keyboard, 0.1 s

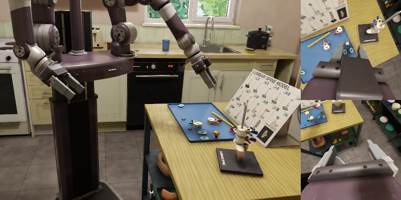R -256 325 882, 77 62 -14, -7 -13 -99, 94. L 297 349 1131, 57 79 -24, -40 1 -92, 45. Base. Camera 627, 2 36 93, 100 -4 0

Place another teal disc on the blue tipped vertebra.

R> w1 L> a7 r5 w4 k1 e1 j1
